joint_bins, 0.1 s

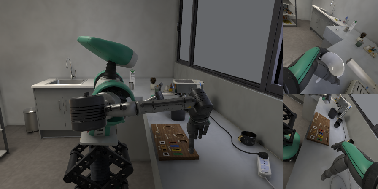R joints 70 116 -57 113 136 -74 -63, 329 -422 1042, 0 0 -100, 51 86 0, 96, tips 15 -12 123, 21 106 124, 4 106 125, -13 107 122, -28 104 102. L joints 21 31 -8 111 -35 -115 146, 477 476 943, 62 60 -51, 72 -68 8, 90, tips 15 11 123, 21 -95 125, 4 -93 126, -13 -91 122, -28 -88 109. Torso joints 235. Base. Camera 1 -995 1395, 21 94 -25, 98 -22 1

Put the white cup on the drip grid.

128 128 128 129 128 128 128 255 128 128 128 128 128 128 128 128 128 128 128 128 128 128 128 136 114 128 117 115 134 125 198 128 128 128 128 128 128 128 128 128 128 128 128 128 128 128 128 128 128 128
